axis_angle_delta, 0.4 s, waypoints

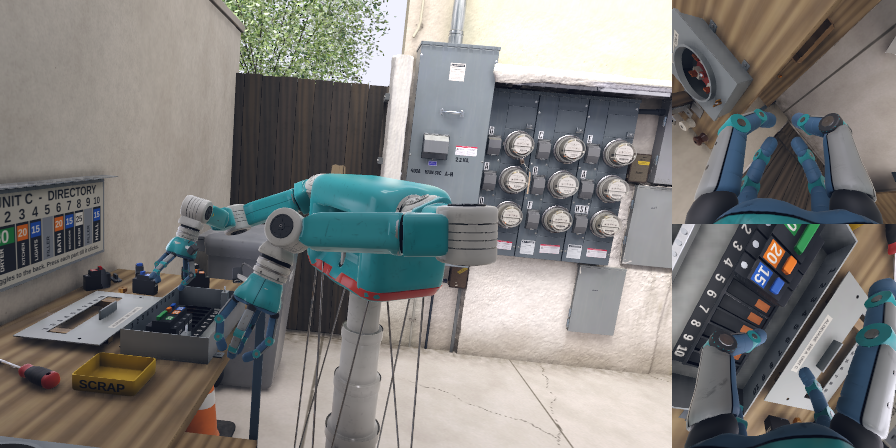R 533 -165 122, 33 15 -93, 74 -65 16, 55, tips 0 -34 123, 96 0 109, 0 34 123, -92 0 112. L 501 390 184, 41 9 -91, -45 -85 -29, 27, tips 0 21 123, 21 0 123, 0 -20 123, -21 0 123. Base. Camera 693 1050 521, -47 -87 -17, -88 46 9

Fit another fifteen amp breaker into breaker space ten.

right position: 1.7 -14.4 0.2; rotation: -0.26 -0.26 -0.93 17.3; gripper: 5.5; index: 0.0 0.0 0.0; middle: 0.0 0.0 0.0; ring: -0.4 0.0 -0.4
left position: 0.0 0.0 0.1; rotation: 0.24 -0.97 0.03 0.1; gripper: 2.8; thumb: 0.0 0.1 -0.1; index: 0.0 0.0 0.0; middle: 0.0 0.0 0.0; ring: 0.0 0.0 0.0
base: 0.0 0.0 0.0
